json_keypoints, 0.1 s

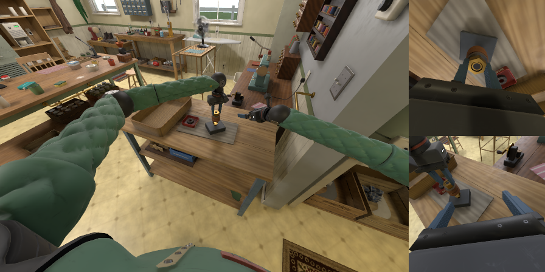R 822 -156 1019, 72 47 -50, 55 -84 0, 110. L 888 30 960, 1 0 -100, -42 91 0, 35. Base. Camera 145 7 1487, 70 10 -71, 13 -99 0
{"right": {"points": [735.2, -212.4, 1079.6, 786.6, -101.5, 1019.1, 857.5, -210.4, 1019.3]}, "left": {"points": [887.2, 30.4, 1079.7, 876.6, 55.4, 959.6, 899.7, 5.2, 959.8]}, "base": [0.0, 0.0, 0.000]}

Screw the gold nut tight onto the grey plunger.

{"right": {"points": [735.2, -212.4, 1079.6, 786.7, -101.4, 1019.1, 857.6, -210.4, 1019.2]}, "left": {"points": [887.2, 31.2, 1080.0, 873.5, 68.3, 959.8, 904.7, -5.7, 960.2]}}
